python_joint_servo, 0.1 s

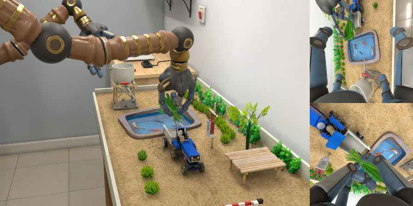R joints -10 42 -7 51 16 -89 -73, 813 -13 937, 1 21 -98, 3 98 21, 86, tips 0 35 122, 16 -2 182, 0 140 161, -19 0 180. L joints 16 0 -1 124 33 -97 34, 617 230 1076, 50 -42 -76, -76 -64 -14, 195, tips 0 110 179, 110 0 179, 0 -110 179, -110 0 179. Torso joints 565. Camera 469 -1098 1407, 22 91 -36, 97 -24 0
right.servo_j([-0.171, 0.739, -0.127, 0.882, 0.284, -1.550, -1.268])
right.gripper.move(0.086)
right.move_thumb(0.000, 0.035, 0.122)
right.move_index(0.016, -0.002, 0.182)
right.move_middle(0.000, 0.140, 0.161)
right.move_ring(-0.019, 0.000, 0.180)
left.servo_j([0.286, -0.004, -0.019, 2.170, 0.572, -1.684, 0.592])
left.gripper.move(0.195)
left.move_thumb(0.000, 0.110, 0.179)
left.move_index(0.110, 0.000, 0.179)
left.move_middle(0.000, -0.110, 0.179)
left.move_ring(-0.110, 0.000, 0.179)
torso.move(0.565)

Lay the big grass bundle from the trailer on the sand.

right.servo_j([-0.185, 0.714, -0.119, 0.932, 0.245, -1.536, -1.146])
right.move_index(0.011, -0.002, 0.180)
right.move_ring(-0.015, 0.000, 0.178)
